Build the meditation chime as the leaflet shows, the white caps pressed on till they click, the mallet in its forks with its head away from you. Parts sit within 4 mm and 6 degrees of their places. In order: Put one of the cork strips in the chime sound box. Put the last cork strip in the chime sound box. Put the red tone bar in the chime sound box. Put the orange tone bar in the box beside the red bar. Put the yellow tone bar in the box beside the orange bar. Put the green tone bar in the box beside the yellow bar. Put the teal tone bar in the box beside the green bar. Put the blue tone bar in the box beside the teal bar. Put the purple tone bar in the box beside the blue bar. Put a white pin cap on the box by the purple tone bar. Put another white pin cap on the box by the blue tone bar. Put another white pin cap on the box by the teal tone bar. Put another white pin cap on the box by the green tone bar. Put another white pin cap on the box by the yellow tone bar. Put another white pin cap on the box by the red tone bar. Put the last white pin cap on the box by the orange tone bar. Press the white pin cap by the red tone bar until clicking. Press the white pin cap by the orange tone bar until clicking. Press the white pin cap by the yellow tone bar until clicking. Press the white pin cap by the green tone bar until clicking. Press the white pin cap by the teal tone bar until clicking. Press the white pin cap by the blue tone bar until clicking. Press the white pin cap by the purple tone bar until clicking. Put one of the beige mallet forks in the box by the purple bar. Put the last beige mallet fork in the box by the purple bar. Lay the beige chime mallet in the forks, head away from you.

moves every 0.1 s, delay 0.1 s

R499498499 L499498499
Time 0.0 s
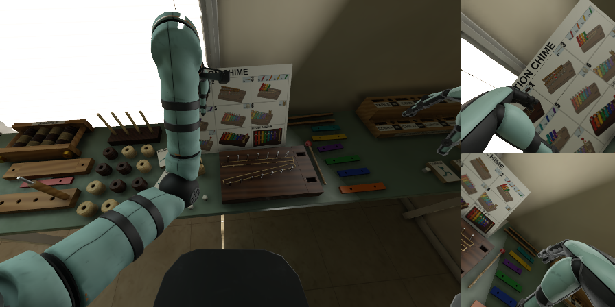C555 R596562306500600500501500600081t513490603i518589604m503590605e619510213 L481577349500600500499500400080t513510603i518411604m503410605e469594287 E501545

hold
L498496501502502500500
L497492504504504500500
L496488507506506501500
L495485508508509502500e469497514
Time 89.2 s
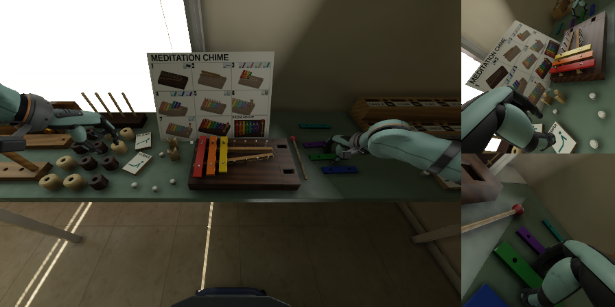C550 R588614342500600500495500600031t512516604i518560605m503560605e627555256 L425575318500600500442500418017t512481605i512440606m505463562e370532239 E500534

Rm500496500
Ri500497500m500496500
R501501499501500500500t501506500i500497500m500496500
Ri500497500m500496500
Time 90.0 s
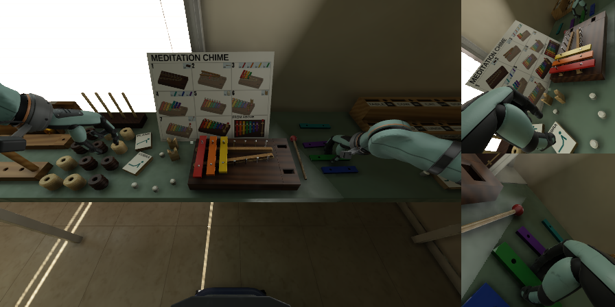C550 R589614342500600500495500600022t513519605i518553605m503552606e627555256 L425575318500600500442500418017t512481605i512440606m505463562e370532239 E500534

hold
Rt500507499i499498499m500497500
R500502499t501512498i499496498m500495499
Rt501515496i499495497m500495498
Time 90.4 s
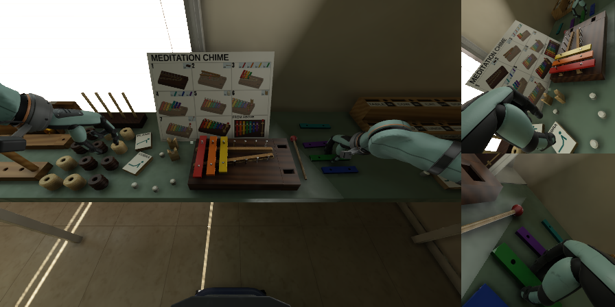C550 R588614342500600500495500600021t512518605i517552605m503552606e627555256 L425575318500600500442500418017t512481605i512440606m505463562e370532239 E500534

Rt501514497i500495498
Rt501514497i500494499m500496499
hold
Ri500494498
hold
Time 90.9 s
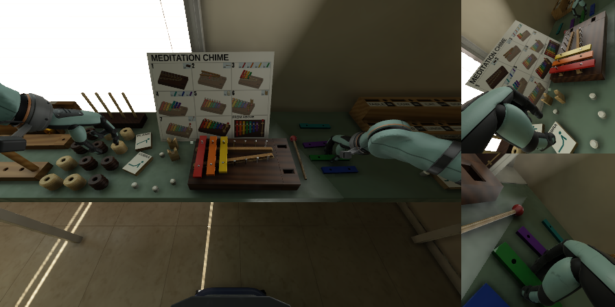C550 R588614342500600500495500600019t512519605i518552605m503551606e627555256 L425575318500600500442500418017t512481605i512440606m505463562e370532239 E500534

R501493499
R501478499
R498463499500496500500
R494455498500491500500
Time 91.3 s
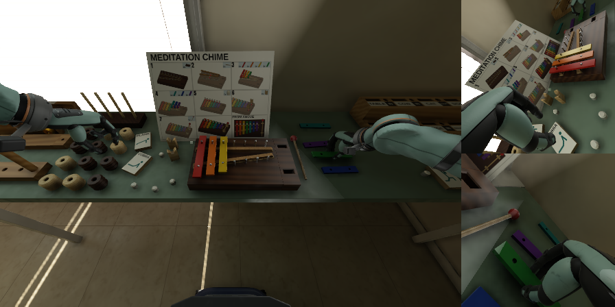C550 R588603341500600500491500600019t512520605i518552605m503552606e628550255 L425575318500600500442500418017t512481605i512440606m505463562e370532238 E500534

R487457498500486500500
R478466498500483500500m501495497
R470476498500482500500
R465484497500482500500
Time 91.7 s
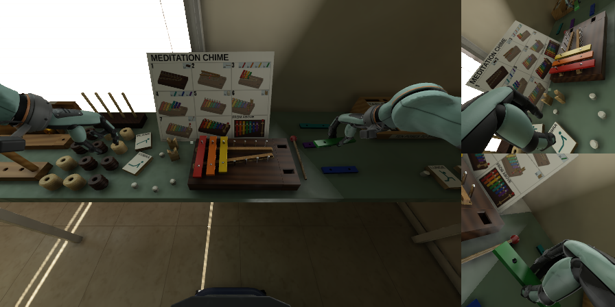C550 R579591341501600500469500595019t512520605i518552605m504552605e626547257 L425575318500600500442500418017t512481605i512440606m505463562e370532239 E500534

R463489497500482500500
R462493496500482501500
R461495496500481501500
R461495496500481500500
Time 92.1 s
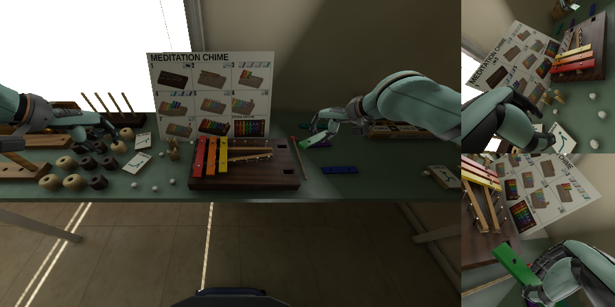C550 R562588340500600500443500582019t512520605i518552605m504552605e622550264 L425575318500600500442500418017t512481605i512440606m505463562e370532238 E500534

R462495496500482500500
R462496497500482501500
R462495497500482501500
R462495496500482500500
